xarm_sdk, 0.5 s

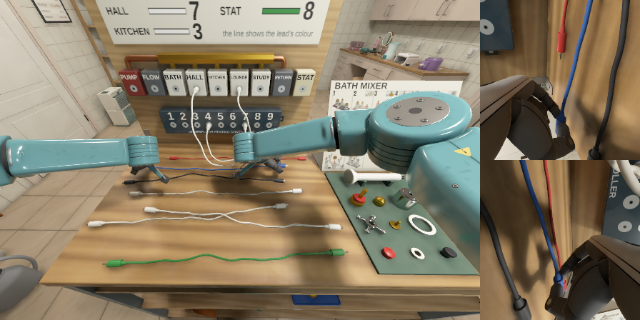R 606 -147 24, -4 -71 -71, 100 -4 -2, 2, tips 18 34 106, 18 58 108, 7 44 65. L 600 360 23, -2 71 -71, -100 0 3, 2, tips 18 -34 106, 18 -59 108, 7 -44 65. Base. Head 0 41. Camera 198 0 413, 75 0 -66, 0 -100 0
right.set_servo_cartesian([606.5, -146.8, 23.6, -178.0, 45.1, 89.2])
right.set_gripper_position(22)
right.move_thumb(17.8, 33.5, 106.3)
right.move_index(18.3, 58.2, 107.9)
right.move_middle(6.8, 43.9, 64.6)
left.set_servo_cartesian([599.9, 360.4, 23.2, 177.6, 45.0, -91.6])
left.set_gripper_position(21)
left.move_thumb(17.8, -33.8, 105.9)
left.move_index(18.3, -58.8, 107.6)
left.move_middle(6.7, -43.6, 65.4)
base.move(0.0, 0.0, 0.0)
head.move(0.1, 41.3)

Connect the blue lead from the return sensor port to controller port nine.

right.set_servo_cartesian([591.5, -146.8, 24.5, -178.0, 45.1, 89.3])
right.set_gripper_position(0)
right.move_thumb(18.8, 42.5, 102.3)
right.move_index(20.3, 48.2, 102.9)
right.move_middle(6.8, 44.8, 64.3)
left.set_servo_cartesian([585.9, 360.5, 24.2, 177.5, 45.1, -91.7])
left.set_gripper_position(0)
left.move_thumb(18.7, -42.8, 102.0)
left.move_index(20.7, -49.5, 102.9)
left.move_middle(6.8, -44.6, 63.7)
